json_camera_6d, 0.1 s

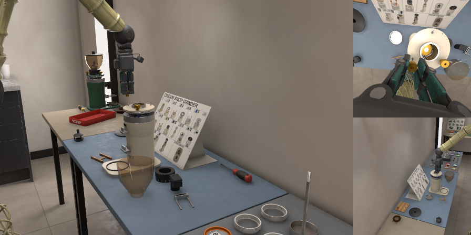R -215 -123 1392, 1 96 27, 33 25 -91, 21. Base. Camera 594, -1 -96 -27
{"arm": {"position": [-0.215, -0.123, 1.392], "rotation": [0.943, -0.104, 0.317, 0.334, 0.254, -0.908], "gripper": 0.021}, "base": [0.000, 0.000, 0.000]}

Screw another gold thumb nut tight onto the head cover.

{"arm": {"position": [-0.214, -0.117, 1.393], "rotation": [0.943, -0.103, 0.317, 0.334, 0.254, -0.908], "gripper": 0.000}, "base": [0.000, 0.000, 0.000]}
